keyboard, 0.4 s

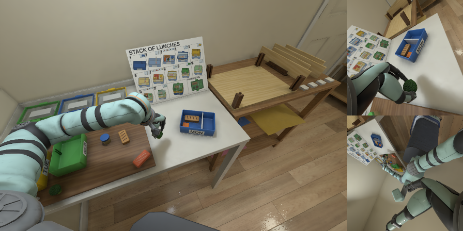R 457 -61 -127, -69 -41 59, -58 80 -13, 81, tips 13 -10 103, 18 89 104, 3 90 105. L -77 476 332, -9 98 -15, -50 -18 -85, 19, tips 13 -17 104, 13 -60 105, 5 -38 53. Base. Head 16 42. Camera 569, -3 75 66, 100 4 0

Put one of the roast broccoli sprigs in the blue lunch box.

L> d42 r3 w23 q16 x15
